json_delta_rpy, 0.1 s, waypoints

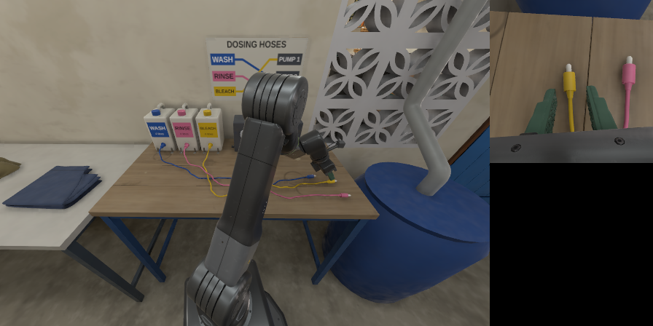R 355 -536 59, -6 -57 -82, -100 10 0, 34. Base. Camera -85 -24 553, 77 -20 -61, -26 -97 0

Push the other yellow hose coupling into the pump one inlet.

{"arm": {"position": {"x": 0.8, "y": -8.0, "z": -9.3}}, "base": {"forward": 0.1, "left": -0.4, "turn_left": 0.0}}
